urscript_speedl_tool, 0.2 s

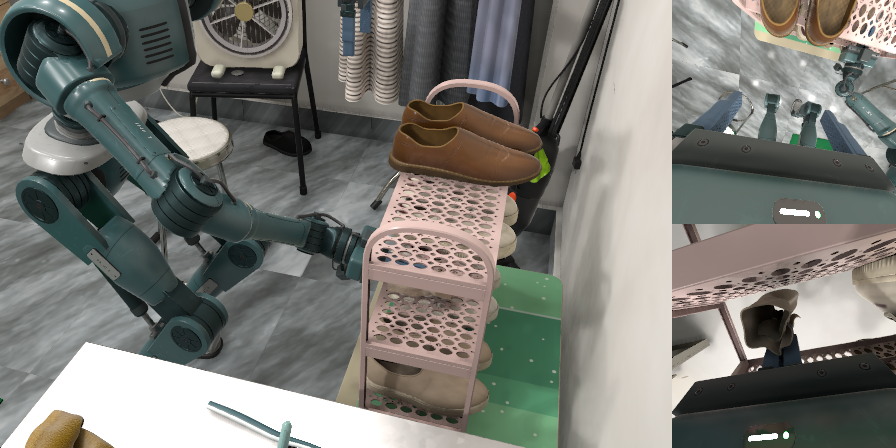R 148 799 920, 94 19 -28, 29 1 96, 3. L 40 467 1208, 0 100 0, -28 0 -96, 110. Camera 1452, 0 60 80, 100 0 0

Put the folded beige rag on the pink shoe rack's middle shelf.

speedl(in_tool([0.103, 0.003, 0.063, 0.00, 0.00, 0.00]), a=5) # right
rq_move(255) # right
speedl(in_tool([0.000, 0.000, 0.000, 0.00, 0.00, 0.00]), a=5) # left
rq_move(0) # left
